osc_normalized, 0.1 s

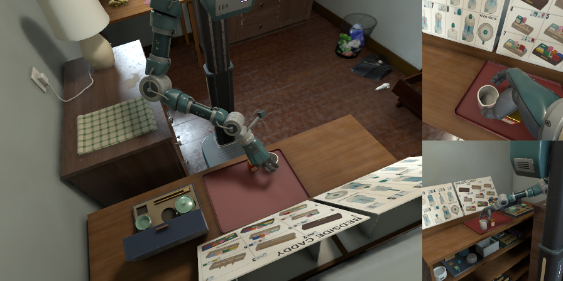R 478 3 74, -1 47 -88, 100 2 0, 66, tips 15 6 125, 23 87 126, 6 88 125, -10 40 66, -22 39 60. Base. Camera 884 -289 902, -58 10 -81, 33 94 -11

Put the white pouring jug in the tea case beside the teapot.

[0.000, 0.005, -0.031, 0.000, 0.000, 0.000, -0.37, 0.000, 0.000, 0.000, 0.000, 0.000, 0.000, 0.000, 0.000, 0.000, 0.000, 0.000, 0.000, 0.000, 0.000, 0.000, 0.000, 0.000, 0.000]
